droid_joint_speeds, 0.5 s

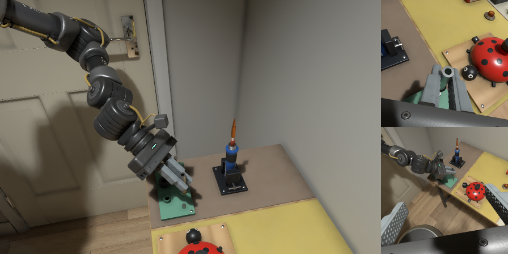R joints 105 32 -62 138 -65 2 -49, 396 -16 500, 24 73 -64, 96 -26 6, 110. L joints 20 53 -54 115 -1 -48 -117, 537 290 93, 78 -15 -61, -19 -98 -1, 12. Torso joints 812. Camera 682 -83 586, -24 73 -64, 96 29 -3

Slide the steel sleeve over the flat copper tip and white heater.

[0.00, 0.00, 0.00, 0.00, 0.00, 0.00, 0.00, 0.00, 0.48, 0.31, 0.18, 0.19, -1.00, 0.11, 0.92, 1.00, 0.000]
